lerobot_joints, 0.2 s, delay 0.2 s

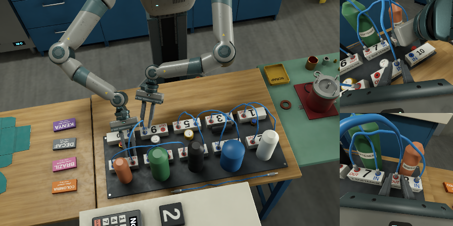R joints 58 50 -86 98 11 -47 78, 765 -308 888, 80 4 -59, 5 -100 1, 28. L joints 65 -2 -99 91 18 -72 83, 622 -221 888, 66 -30 -69, -42 -91 0, 28. Torso joints 794. Base. Camera 1499 -174 2326, -54 5 -84, 16 99 -5
{"right_j1.pos": 58.3, "right_j2.pos": 49.6, "right_j3.pos": -85.6, "right_j4.pos": 98.0, "right_j5.pos": 10.9, "right_j6.pos": -47.1, "right_j7.pos": 77.9, "right_grip.pos": 22, "left_j1.pos": 65.0, "left_j2.pos": -1.9, "left_j3.pos": -99.1, "left_j4.pos": 90.8, "left_j5.pos": 18.0, "left_j6.pos": -71.8, "left_j7.pos": 82.7, "left_grip.pos": 22, "t1.pos": 794.1, "forward.pos": 0.0, "left.pos": 0.0, "turn_left.pos": 0.0}

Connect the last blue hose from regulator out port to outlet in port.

{"right_j1.pos": 69.1, "right_j2.pos": 58.8, "right_j3.pos": -92.9, "right_j4.pos": 111.4, "right_j5.pos": 29.3, "right_j6.pos": -53.2, "right_j7.pos": 58.1, "right_grip.pos": 22, "left_j1.pos": 72.4, "left_j2.pos": 3.4, "left_j3.pos": -97.6, "left_j4.pos": 104.7, "left_j5.pos": 28.6, "left_j6.pos": -77.4, "left_j7.pos": 77.4, "left_grip.pos": 22, "t1.pos": 794.1, "forward.pos": -0.1, "left.pos": 0.0, "turn_left.pos": 0.0}
